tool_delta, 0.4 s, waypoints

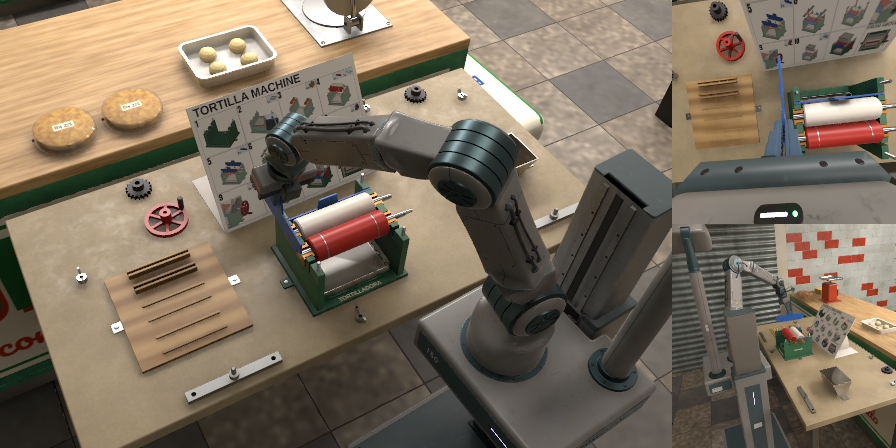R -72 1025 930, -14 95 28, 89 0 46, 3. Base. Camera 2103, 3 76 65, 100 -4 0

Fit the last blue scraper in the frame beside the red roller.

R476566446483501550497 B500500500
